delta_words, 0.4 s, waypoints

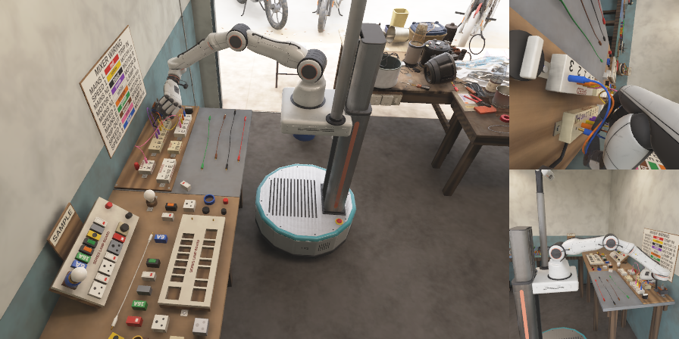R -489 1058 1436, -65 60 -46, 58 0 -81, 0, tips 24 54 154, 26 80 156, 9 64 89, -14 61 79, -31 60 72. Base. Camera 1132, 0 71 71, 100 0 0

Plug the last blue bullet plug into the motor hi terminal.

R left 6 down 11 near 13 tipaway 0t502513493i502486493m500500500r500500501l501500500 B500500500
